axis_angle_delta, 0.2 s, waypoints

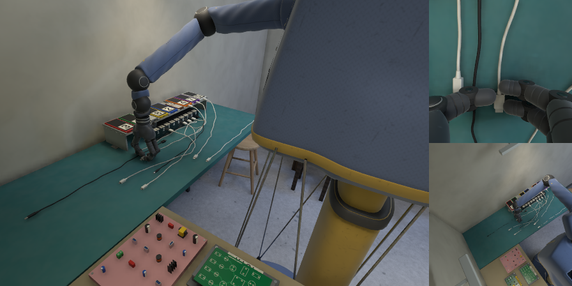R 706 10 2, -1 4 -100, -100 0 1, 6, tips 0 -18 158, 15 7 159, -15 15 159. Base. Camera -7 686 629, 40 -77 -49, -87 -49 5

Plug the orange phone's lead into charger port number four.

position: 0.0 -0.1 0.6; rotation: 0.08 0.10 -0.99 0.8; gripper: 0.0; thumb: 0.0 1.1 -0.6; index: 0.0 -1.0 -0.5; middle: 0.0 -1.0 -0.4
